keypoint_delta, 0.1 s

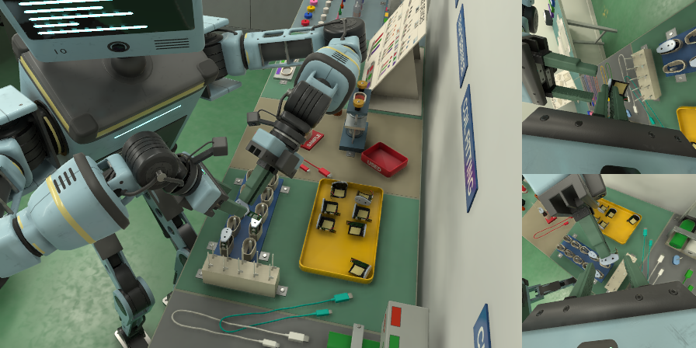R -56 682 674, 56 76 34, 51 1 -86, 52. L -26 698 700, -54 63 -55, 55 77 34, 6. Base. Camera 1720, 0 67 74, 100 0 0

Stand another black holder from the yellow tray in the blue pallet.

R504507503 L500500500497496498503504502 B500500500
